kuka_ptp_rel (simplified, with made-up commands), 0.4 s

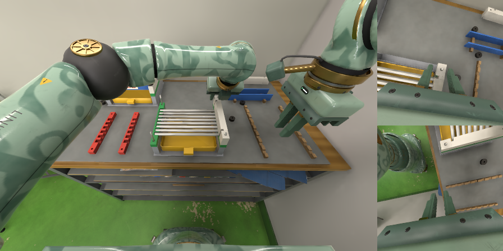R joints 132 59 -97 130 152 -116 21, 374 -231 218, 0 0 -100, 100 -1 0, 17. L joints 111 -12 -100 65 102 -92 106, 597 -117 139, 49 0 -87, -1 -100 -1, 36. Torso joints 245. Base. Head 0 50. Camera 184 0 455, 64 0 -77, 0 -100 0

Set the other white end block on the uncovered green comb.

R: PTP_REL {A1 -0.18, A2 -1.76, A3 0.18, A4 -0.11, A5 -0.34, A6 1.07, A7 0.92}
L: PTP_REL {A1 5.91, A2 14.49, A3 0.61, A4 20.58, A5 8.39, A6 -3.39, A7 5.51}
